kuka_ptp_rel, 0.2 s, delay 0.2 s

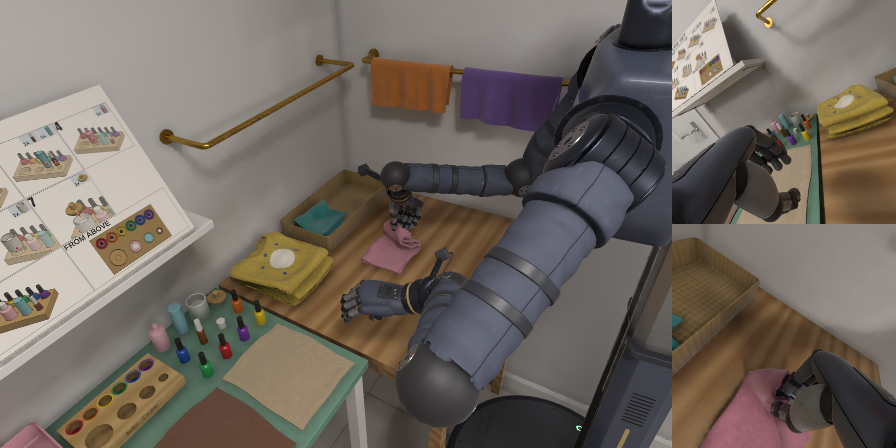R joints 22 6 -30 83 -12 -109 122, 510 -184 79, 14 13 -98, -12 -98 -15, 0, tips 17 37 125, 18 51 126, 4 46 125, -12 47 122, -28 49 109. L joints 35 56 -95 124 -32 -77 117, 426 207 138, 45 -7 -89, -88 -23 -42, 32, tips 15 -24 124, 21 -70 126, 4 -70 125, -13 -71 122, -28 -73 109. Torso joints 855. Base. Camera 95 819 858, 43 -70 -58, -88 -47 -8

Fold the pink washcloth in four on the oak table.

R: PTP_REL {A1 -0.73, A2 1.13, A3 1.05, A4 1.03, A5 0.75, A6 0.76, A7 -0.73}
